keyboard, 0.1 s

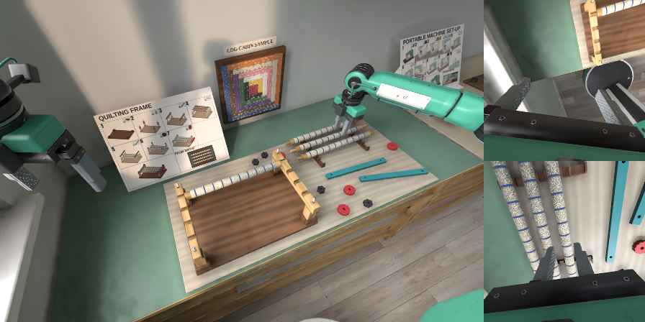R 356 583 674, 0 100 0, 38 0 -92, 31. L -308 282 218, -1 100 0, 100 1 -6, 110. Base. Camera 709, -4 75 67, 100 5 0

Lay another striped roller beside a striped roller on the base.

R> d2 f12 w2
